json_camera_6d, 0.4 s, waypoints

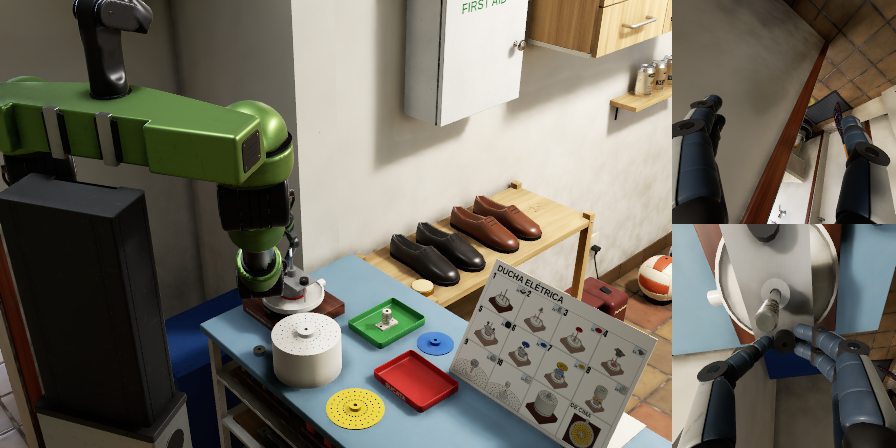R -151 103 2123, 0 88 48, -79 30 -54, 22, tips 0 -21 145, 12 19 146, -12 18 146. L -836 -43 2183, -20 56 81, -37 72 -59, 126, tips 0 75 145, 12 -74 147, -12 -74 147. Base. Camera 2129, -2 -87 -49
{"right": {"position": [-0.151, 0.103, 2.123], "rotation": [0.614, 0.376, -0.694, -0.789, 0.297, -0.538], "gripper": 0.022, "thumb": [0.000, -0.021, 0.145], "index": [0.012, 0.019, 0.146], "middle": [-0.012, 0.018, 0.146]}, "left": {"position": [-0.836, -0.043, 2.183], "rotation": [0.909, 0.412, -0.064, -0.368, 0.721, -0.587], "gripper": 0.126, "thumb": [0.000, 0.075, 0.145], "index": [0.012, -0.074, 0.147], "middle": [-0.012, -0.074, 0.147]}, "base": [0.000, 0.000, 0.000]}

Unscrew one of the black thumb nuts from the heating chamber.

{"right": {"position": [-0.151, 0.101, 2.123], "rotation": [-0.315, 0.467, -0.827, -0.949, -0.141, 0.282], "gripper": 0.020, "thumb": [0.000, -0.020, 0.145], "index": [0.012, 0.016, 0.146], "middle": [-0.012, 0.016, 0.146]}, "left": {"position": [-0.836, -0.044, 2.183], "rotation": [0.909, 0.412, -0.064, -0.368, 0.721, -0.587], "gripper": 0.126, "thumb": [0.000, 0.075, 0.145], "index": [0.012, -0.074, 0.147], "middle": [-0.012, -0.074, 0.147]}, "base": [0.000, 0.000, 0.000]}
